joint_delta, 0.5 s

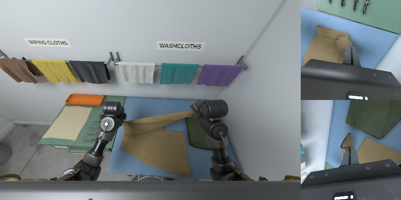R joints 10 11 -13 133 13 -115 -116, 466 -254 1079, 44 -2 -90, -78 -50 -37, 3. L joints 12 5 -21 108 19 -108 -89, 485 190 962, 18 -1 -98, 98 -4 18, 3. Torso joints 929. Base. Head 0 50. Camera 127 0 1620, 64 0 -77, 0 -100 0

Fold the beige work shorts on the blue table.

R499429583472394531499501 L539483521438496547478499 B500500500
